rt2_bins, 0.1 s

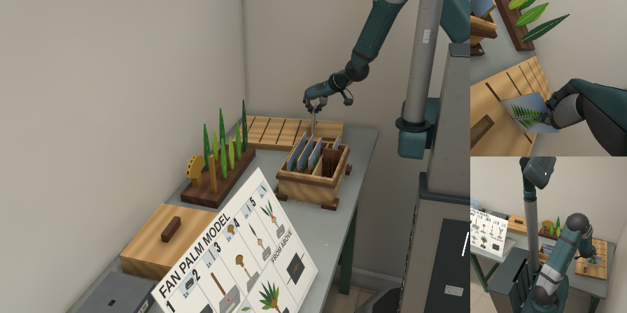R 257 491 117, 41 14 -90, -9 99 11, 0, tips 15 39 125, 21 54 125, 3 54 126. Base. Camera -1289 227 833, 81 30 -50, 32 -95 -5

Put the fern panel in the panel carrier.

0 128 128 131 128 128 128 255 128 128 128 128 128 128 128 128 128 128 128 128
